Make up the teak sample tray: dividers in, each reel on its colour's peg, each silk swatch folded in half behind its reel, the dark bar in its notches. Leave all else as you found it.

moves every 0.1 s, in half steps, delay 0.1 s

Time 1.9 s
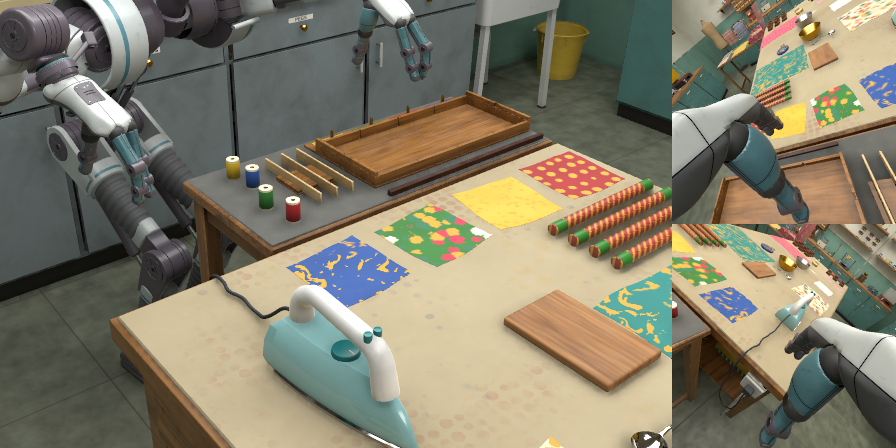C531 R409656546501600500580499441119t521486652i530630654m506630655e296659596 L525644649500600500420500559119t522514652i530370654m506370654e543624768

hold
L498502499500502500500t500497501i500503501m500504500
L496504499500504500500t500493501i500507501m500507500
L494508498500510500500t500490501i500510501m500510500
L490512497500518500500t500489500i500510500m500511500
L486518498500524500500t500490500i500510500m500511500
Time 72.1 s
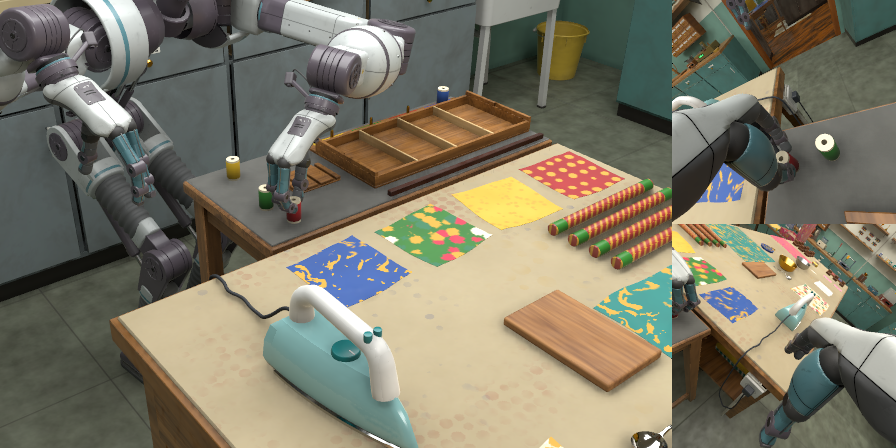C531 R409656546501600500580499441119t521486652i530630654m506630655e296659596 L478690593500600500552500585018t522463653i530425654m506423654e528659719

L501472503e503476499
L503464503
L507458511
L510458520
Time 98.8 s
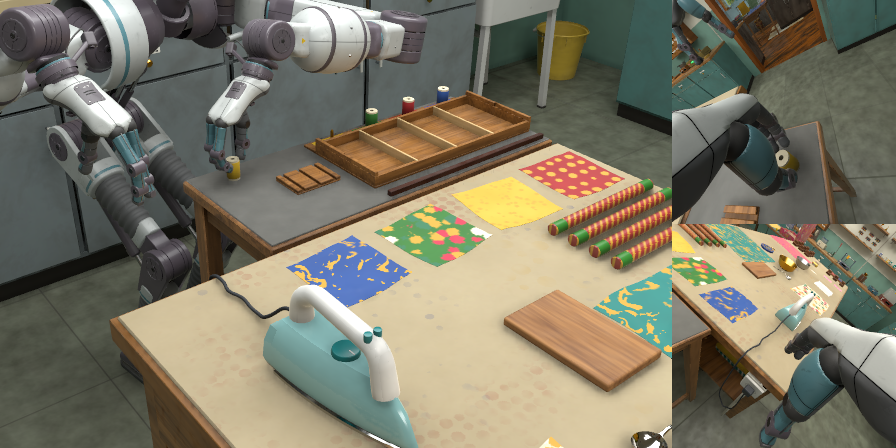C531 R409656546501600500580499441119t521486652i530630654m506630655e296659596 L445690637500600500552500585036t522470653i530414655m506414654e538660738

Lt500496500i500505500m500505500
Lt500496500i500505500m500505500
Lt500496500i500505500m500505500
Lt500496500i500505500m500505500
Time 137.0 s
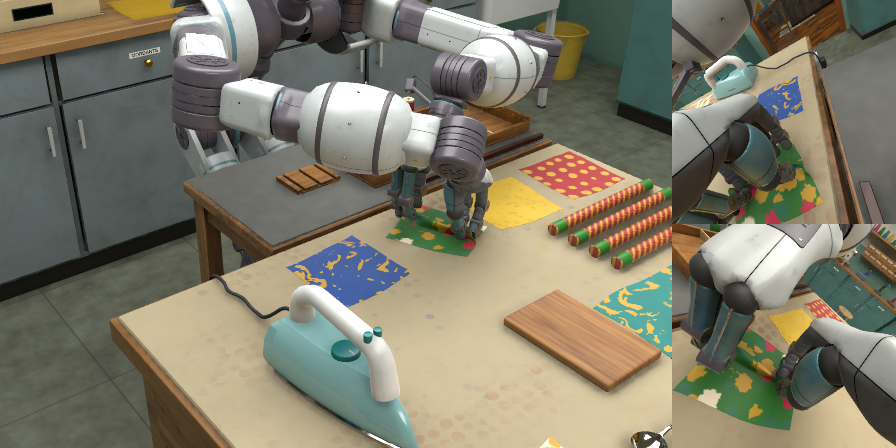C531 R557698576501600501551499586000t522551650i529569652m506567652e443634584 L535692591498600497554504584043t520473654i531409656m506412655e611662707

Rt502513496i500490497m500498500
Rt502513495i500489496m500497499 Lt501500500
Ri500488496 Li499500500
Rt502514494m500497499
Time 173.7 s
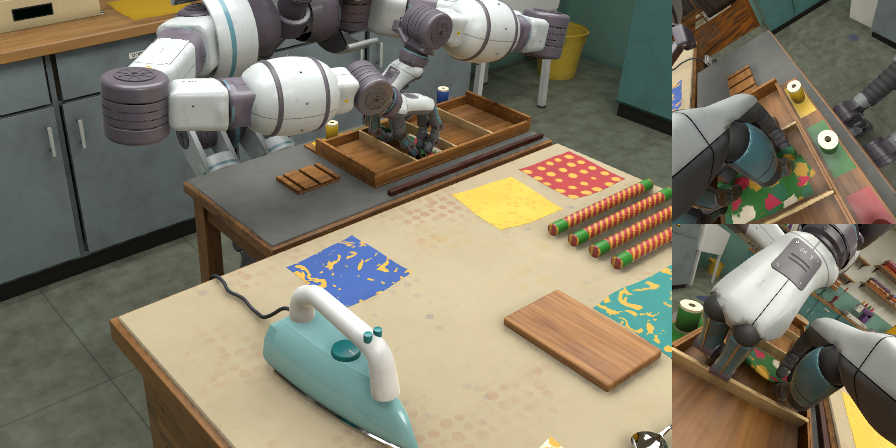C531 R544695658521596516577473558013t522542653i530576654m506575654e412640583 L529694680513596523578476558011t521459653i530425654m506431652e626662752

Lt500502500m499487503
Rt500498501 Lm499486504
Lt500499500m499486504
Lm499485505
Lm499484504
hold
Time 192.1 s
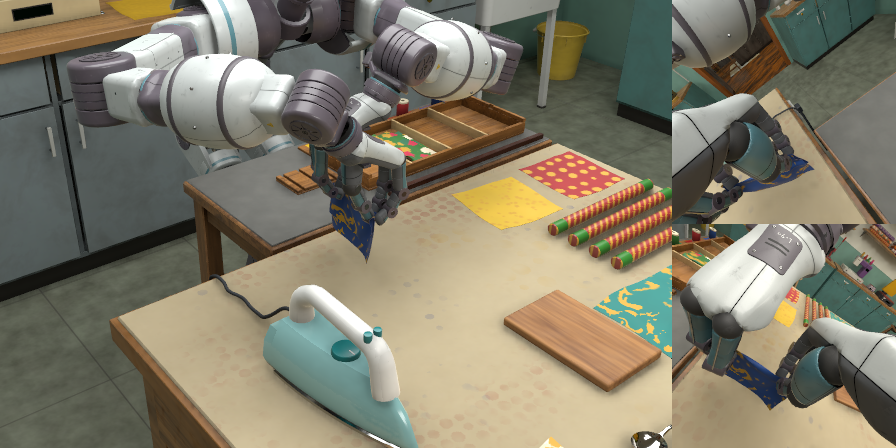C531 R513671545501600501585498553000t522552650i529569654m506565652e400633586 L500670569499600499585501553000t521449651i531433655m506437653e580651671

B500500527
R504500501499500502500 B500500541
B500500554
B500500564
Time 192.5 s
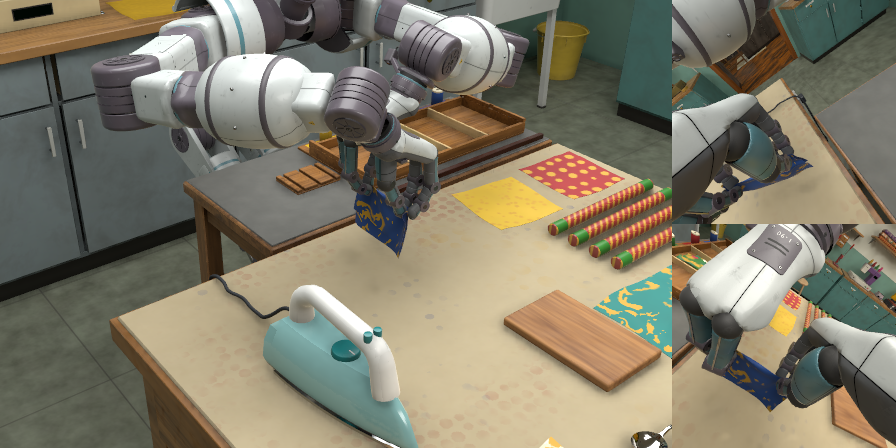C531 R535671553501600501579498561000t522552650i529569654m506565652e419633581 L519670575500600499579501561000t521449651i531433655m506437653e588651685

B500500571
B500500576
B500500579
B500500579
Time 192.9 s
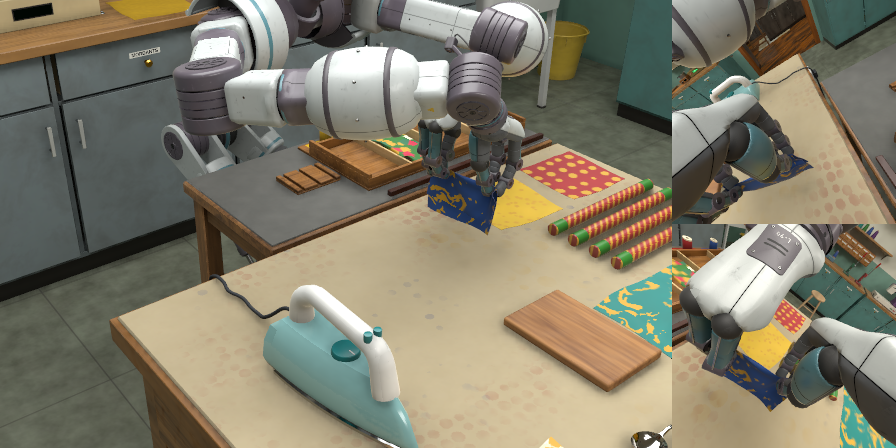C531 R576671575501600501564499577000t522552650i529569654m506565652e457633578 L556670594500600499564501577000t521449651i531433655m506437653e600651716

B500500576
B500500570
B500500562
B500500552
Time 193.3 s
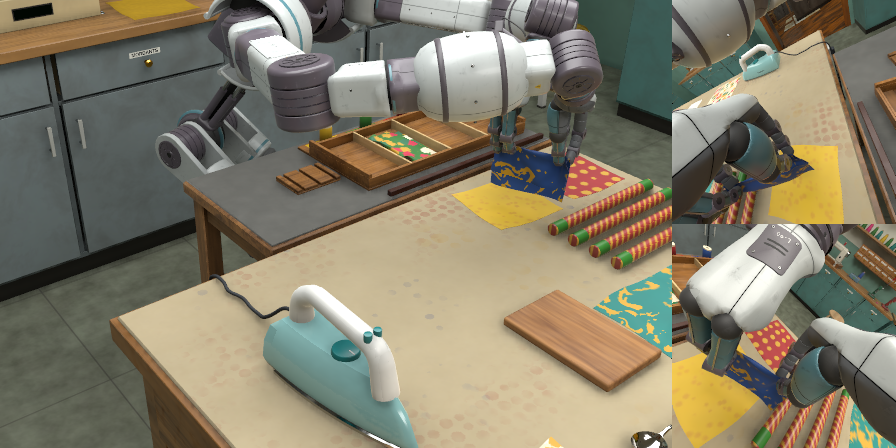C531 R610671605500600501547499588000t522552650i529569654m506565652e492633583 L586670619500600499547501588000t521449651i531433655m506437653e604652747

B500500541
B500500528
B500500513
hold
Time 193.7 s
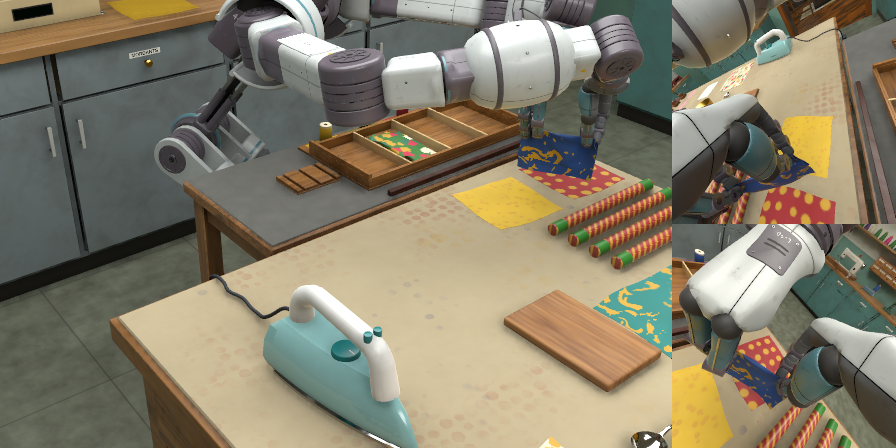C531 R623671619500600501539499592000t522552650i529569654m506565652e507633587 L598670631500600499539501592000t521449651i531433655m506437653e604652761

hold
B500500501
hold
hold
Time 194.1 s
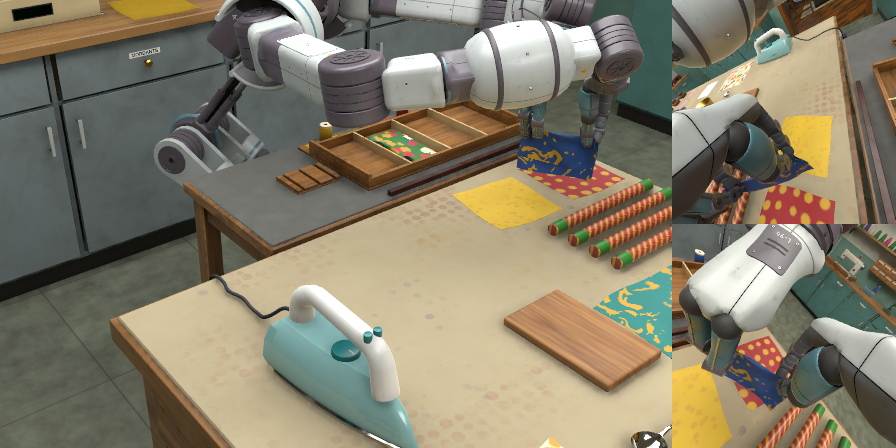C531 R623671619500600501539499592000t522552650i529569654m506565652e507633587 L597670631500600499539501592000t521449651i531433655m506437653e604651761

R501500511500502500500 L501500511500502500500
R498500520500504500500 L499500523500504500500
R496500539500506500500 L503498545500506500500
R497498558501510498500 L504498566502510501500
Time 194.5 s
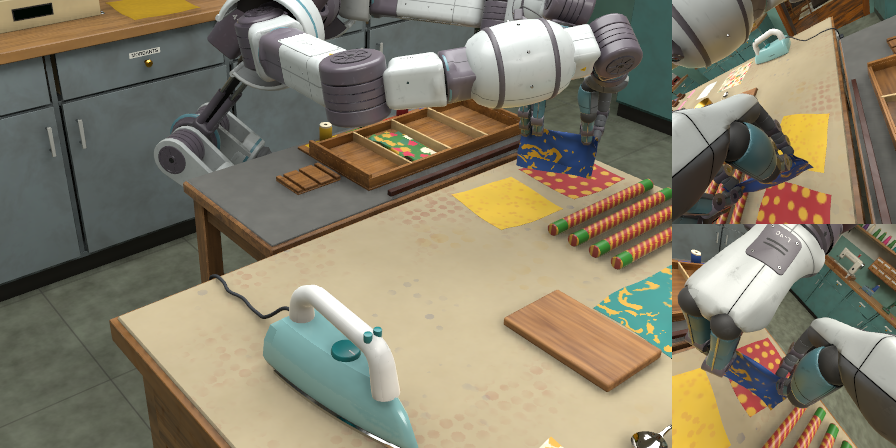C531 R622671623500600501542499591000t522552650i529569654m506565652e506633587 L598670636500600499542501591000t521449651i531433655m506437653e606653765

R496498574503514499500 L505498585503512499500e516508568
R495498584503514497500 L504498595503516499500e516508576
R493500588503514497500 L504498600504516499500e513508578
R495500589503516497500 L504498600504516499500e510512574
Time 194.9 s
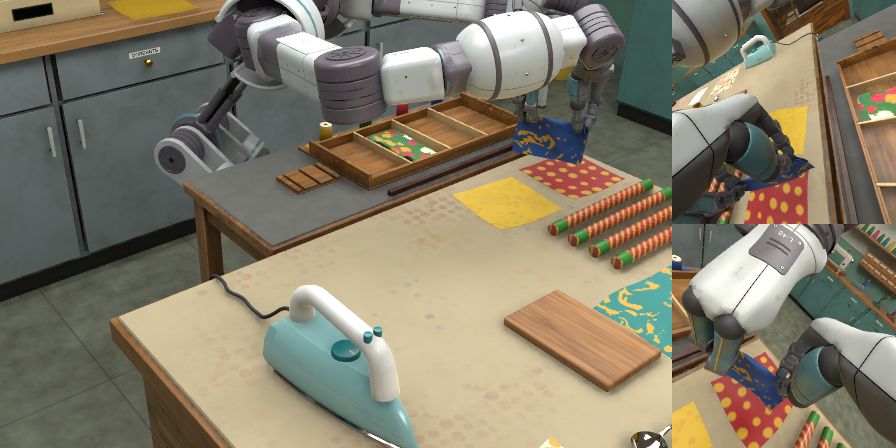C531 R622671640502600502550497586000t522552650i529569654m506565652e504631586 L599670655502600500550499586000t521449651i531433655m506437653e609655780

R495500589504516499500 L504498600504516499500e508512576
R495500589505516497500 L504500600504516501500e506510575
R495500589503516497500 L506498600504516501500
R493500588503516497500 L506498600504516499500
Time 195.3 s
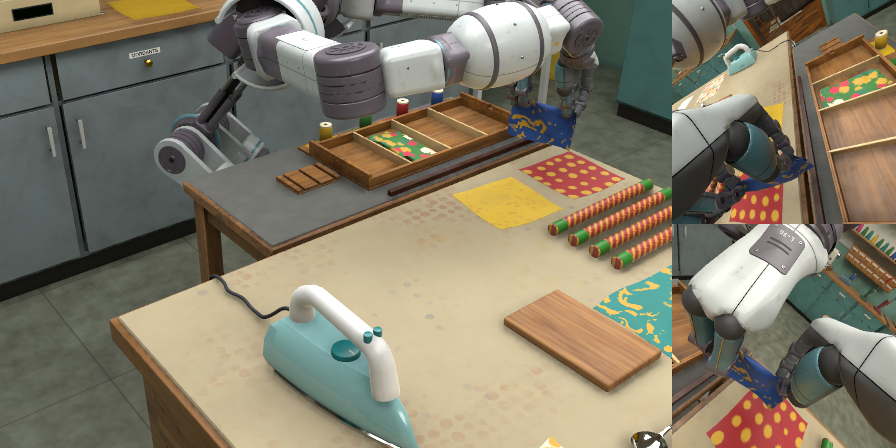C531 R621671658503600504560495580000t522552650i529569654m506565652e505629587 L600670675503600501560497580000t521449651i531433655m506437653e610657796

R491498587503516497500e514486509 L504498600506516500500
R490500585505514497500 L501500599506516500500
R489500582506514495500 L498500594507514498500
R485502581506514495500 L495502591507514498500e494498565
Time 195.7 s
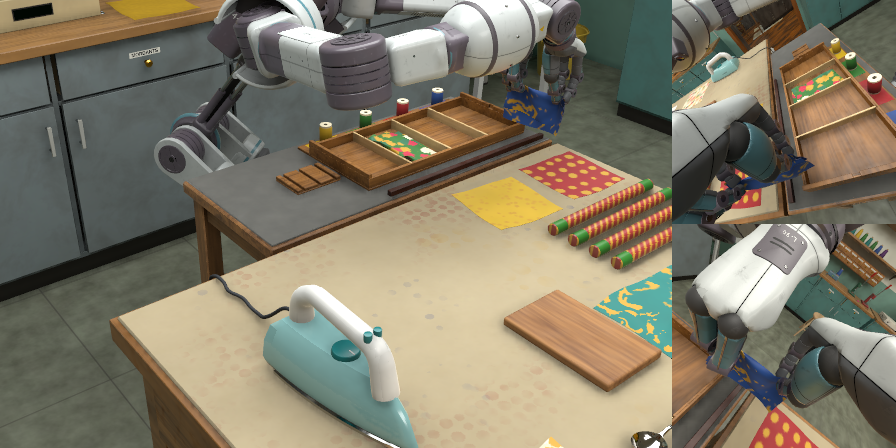C531 R619671676506600506568492573000t522552650i529569654m506565652e508625589 L600670695505600504568494573000t521449651i531433655m506437653e609659811

R480500578506512494500 L490500587509512499500
R475502574506510494500 L484500583511512497500
R473502571507510492500 L479500579511512497500
R472504571507510492500e503488503 L479500575511512497500
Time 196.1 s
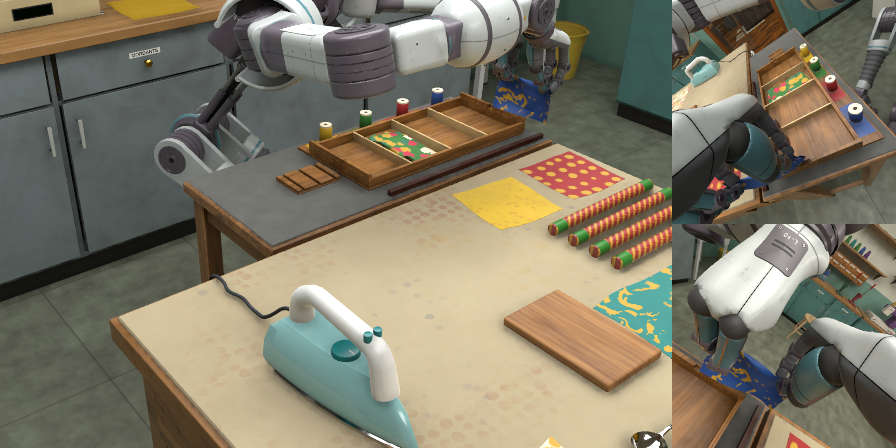C531 R615671692511599509573486567000t522552650i529569654m506565652e509621590 L597670713508599509574488567000t521449651i531433655m506437653e607659823

R471506566507510492500e508492507 L479504573509510497500
R475508561506508494500e510490507 L481508567509508497500
R478516550506508495500e511498505 L485516556509506497500
R484522539504506495500 L487522542507506498500i498516494
